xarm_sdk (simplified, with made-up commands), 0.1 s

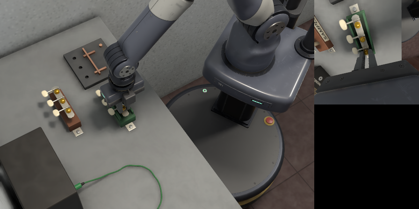R 391 -241 66, 0 0 -100, -88 48 0, 13. Camera 904 104 1116, -46 -22 -86, -48 88 4
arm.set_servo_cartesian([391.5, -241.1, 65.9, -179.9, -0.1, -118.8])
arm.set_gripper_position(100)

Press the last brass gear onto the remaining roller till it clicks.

arm.set_servo_cartesian([390.6, -241.1, 60.4, -179.9, -0.1, -118.9])
arm.set_gripper_position(1)
